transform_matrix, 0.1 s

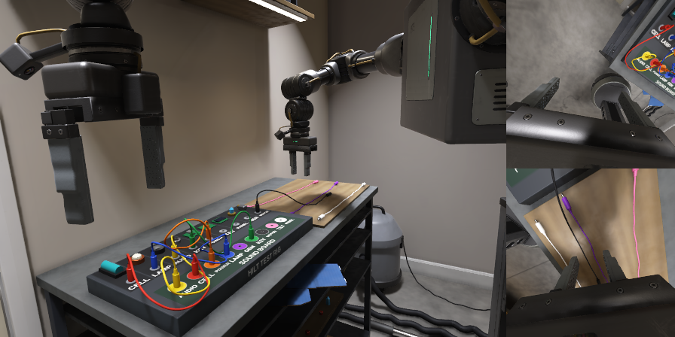R 404 -417 135, 0 2 -100, 86 -51 0, 45. L 490 400 285, 0 0 -100, 0 -100 0, 110. Base. Camera 276 676 364, 26 -95 -19, -97 -25 -5
right matrix: 0.510 0.860 0.004 0.404 0.860 -0.510 0.016 -0.417 0.016 -0.004 -1.000 0.135; gripper: 0.045
left matrix: 1.000 0.001 0.001 0.490 0.001 -1.000 0.001 0.400 0.001 -0.001 -1.000 0.285; gripper: 0.110
base: 0.000 0.000 0.000

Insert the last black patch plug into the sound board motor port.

right matrix: 0.454 0.886 -0.099 0.377 0.866 -0.464 -0.185 -0.456 -0.209 -0.002 -0.978 0.127; gripper: 0.070
left matrix: 1.000 0.001 0.000 0.490 0.001 -1.000 0.000 0.400 0.000 0.000 -1.000 0.284
